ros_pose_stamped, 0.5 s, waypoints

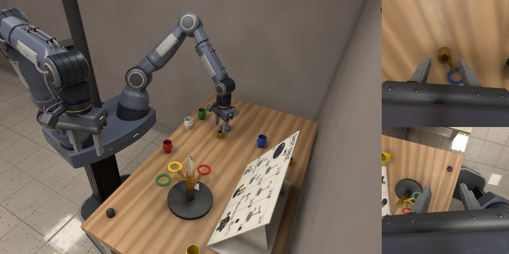R 438 -263 359, 3 -4 -100, -87 -50 0, 54. L 432 384 66, 0 0 -100, -96 28 0, 54. Base. Camera 956 -454 816, -51 60 -61, 75 66 2
right_pose: {position: {x: 0.4377, y: -0.2630, z: 0.3594}, orientation: {x: 0.866, y: -0.500, z: 0.024, w: 0.012}}
right_gripper: {position: 0.0538}
left_pose: {position: {x: 0.4320, y: 0.3844, z: 0.0663}, orientation: {x: -0.599, y: 0.800, z: 0.002, w: 0.000}}
left_gripper: {position: 0.0538}
base: {forward: 0.0000, left: 0.0000, turn_left: 0.000}

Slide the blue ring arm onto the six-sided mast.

right_pose: {position: {x: 0.4219, y: -0.2986, z: 0.3593}, orientation: {x: 0.865, y: -0.502, z: 0.001, w: 0.001}}
left_pose: {position: {x: 0.4320, y: 0.3842, z: 0.0664}, orientation: {x: -0.600, y: 0.800, z: 0.002, w: 0.000}}
base: {forward: 0.0001, left: 0.0002, turn_left: 0.000}
